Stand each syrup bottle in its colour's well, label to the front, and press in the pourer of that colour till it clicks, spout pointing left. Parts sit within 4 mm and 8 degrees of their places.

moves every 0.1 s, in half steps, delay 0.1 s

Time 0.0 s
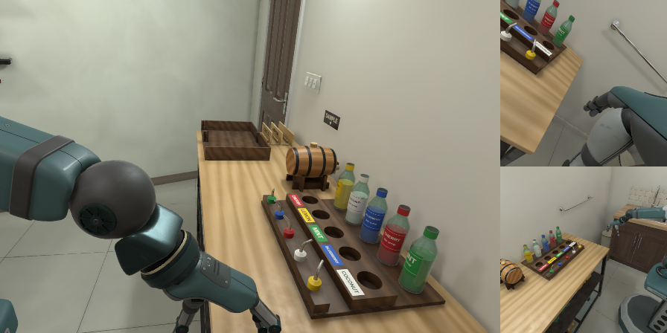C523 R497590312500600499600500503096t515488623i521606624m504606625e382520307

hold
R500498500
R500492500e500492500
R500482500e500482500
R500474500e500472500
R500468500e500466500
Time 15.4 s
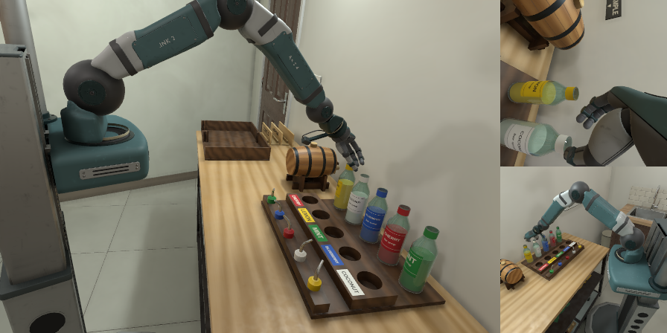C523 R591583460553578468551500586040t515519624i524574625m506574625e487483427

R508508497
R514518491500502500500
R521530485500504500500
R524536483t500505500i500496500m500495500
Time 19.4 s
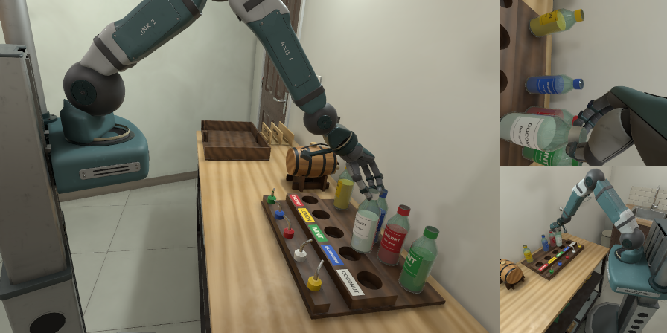C523 R583580404541578453575500566021t516525624i524562625m507561625e482471406

R492502409500516500500
R494502421500514500500
R494500438498510499500
R494500455498508499500
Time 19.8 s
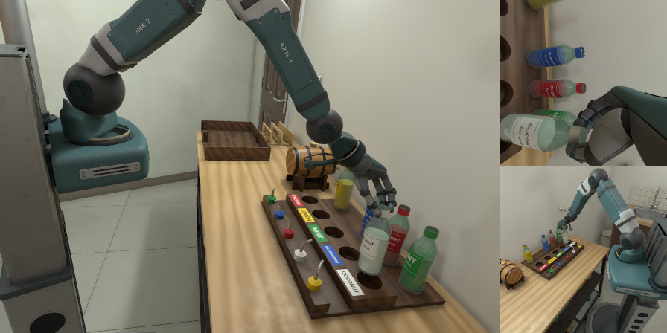C523 R581581388536579450581500558021t516525624i524562625m507561625e482471399

R496500473
R498498484
R498498493500502500500
R499498497
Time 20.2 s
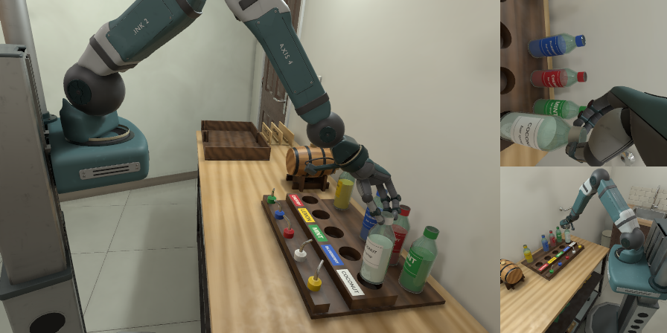C523 R580581381534578448583500555021t516525624i524562625m507561625e482472397

hold
hold
hold
R498502499
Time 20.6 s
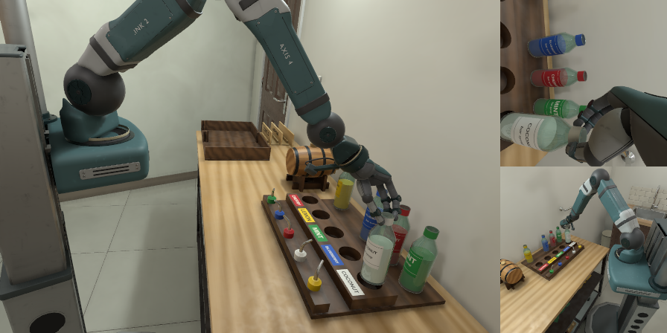C523 R580581381534578448584500555021t516525624i524562625m507561625e482472397

R498506499
R498508499
R500506500
R500506500
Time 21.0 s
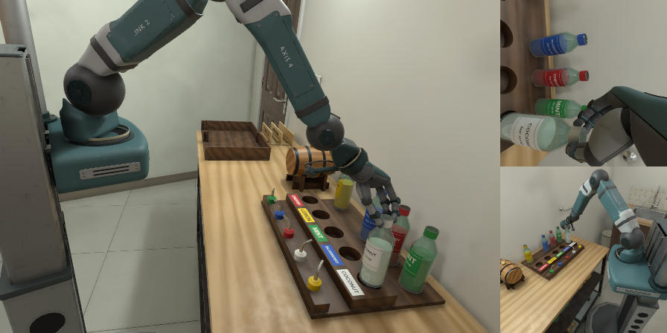C523 R580583381534578448584500555021t516525624i524562625m507561625e482473396

R498506499
R497506501
R497504501
hold
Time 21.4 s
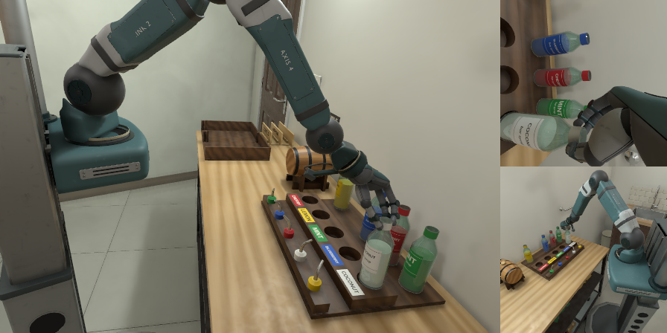C523 R580585381534578448584500555021t516525624i524562625m507561625e483473396

hold
R500498500
hold
R501502498
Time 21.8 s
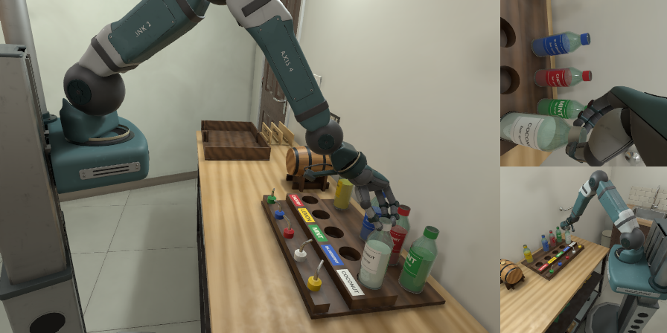C523 R580585381534578448584500555021t516525624i524562625m507561625e483474396

R500512496t500517495m499493497
R500520494
R500522494500502500500
R500516496
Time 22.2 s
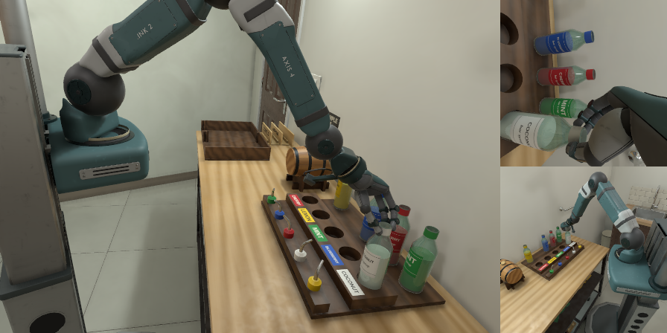C523 R581588380534578448584500554021t516526624i524562625m506561625e485475396

R501506498
hold
hold
R498498499
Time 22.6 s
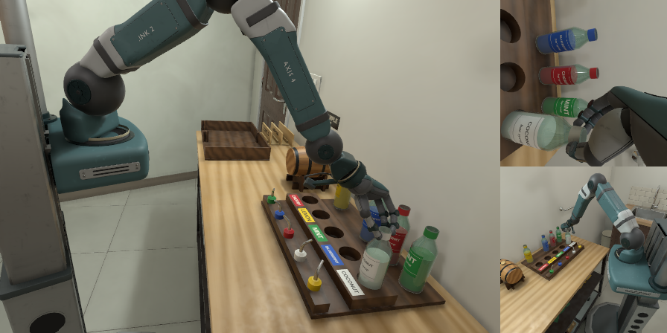C523 R581590380533579448584500554021t516526624i524562625m506561625e486477396

hold
hold
R498496499
hold
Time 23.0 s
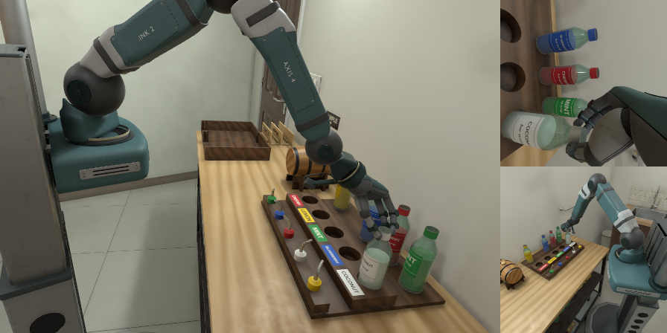C523 R581590380533579448584500554021t516526624i524562625m506561625e486477396

hold
hold
R498504499
R499512497t499512497i499493498m500495498
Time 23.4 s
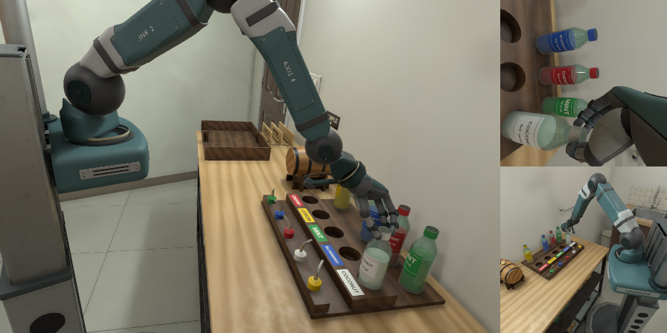C523 R581590380533579448584500554021t516526624i524562625m506561625e486477396

Rt500504499i500498499m500498499
R500502500t500499500i500501500m500501500
Rt501497500i500503500m500503500
Rt500495500i500505500m500505500
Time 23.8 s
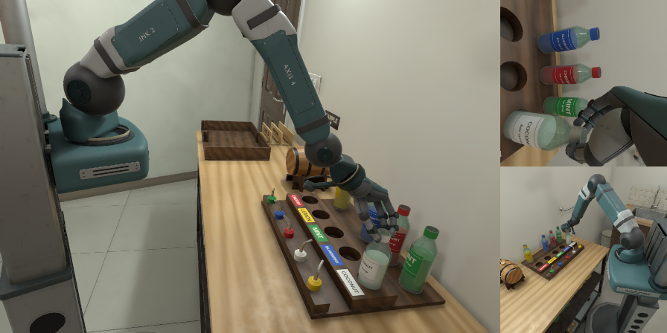C523 R581591380534578448584500554024t516524624i524564625m506563626e487478395

Rt500491500i500512499m500513499
Rt499496500i500510500m500513499
Ri500505500m500508499
R500500500m500501500
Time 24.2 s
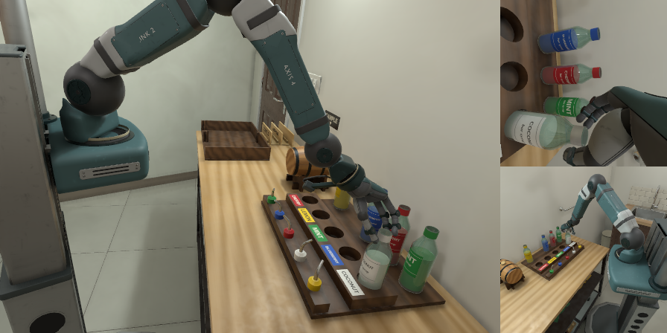C523 R581591380533578448584500554041t516518624i524574625m506574625e487478395

Rt500501500
hold
Rm500499500
hold
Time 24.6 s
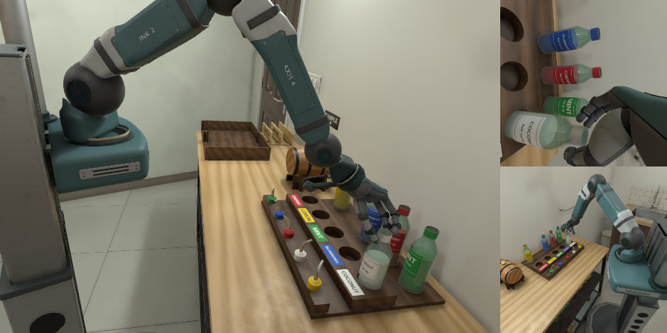C523 R581592380533578448584500554041t515519624i524574625m506575625e487478395

hold
hold
hold
R502500501
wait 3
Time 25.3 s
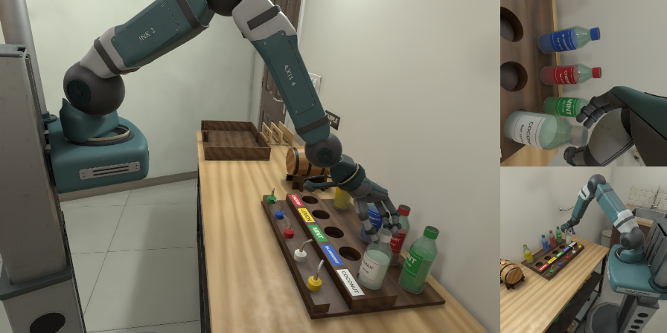C523 R581592380533578448584500554041t515519624i524574625m506575625e487478395

R497486503
R496472509500498500500
R504454517
R521446523500496500500
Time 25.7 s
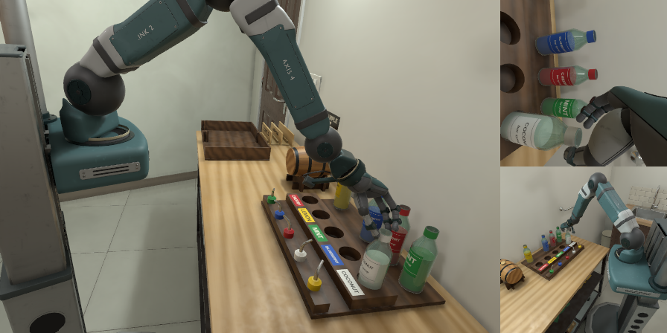C523 R580588381534578448584500555041t515519624i524574625m506575625e486476396

R557458529500494500500
R592480534498492499500
R604500532498492499500
R594510530498494499500
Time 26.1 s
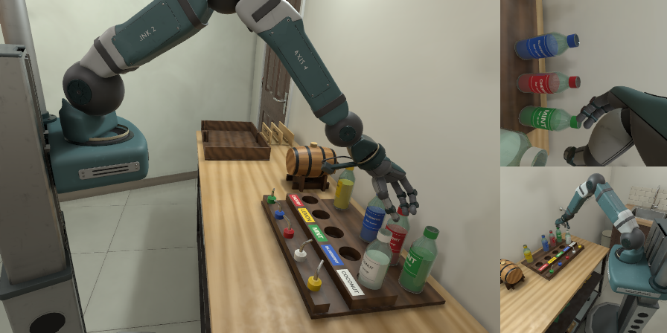C523 R594581387536578449581500558041t515519624i524574625m506575625e486477398

R568510524499496497500
R543506517499496497500
R520502510
R507502505
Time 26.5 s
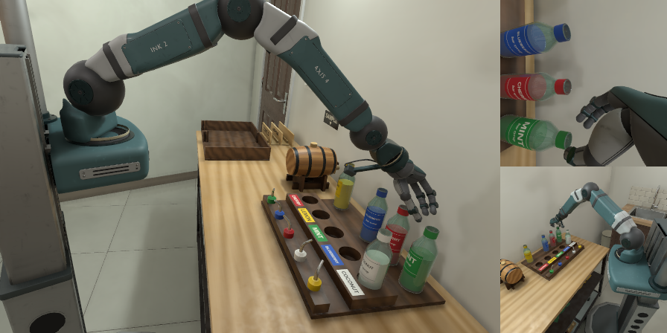C523 R606582390538578450580500561041t515519624i524574625m506575625e494488400

hold
hold
R503510497
R506520490500502500500
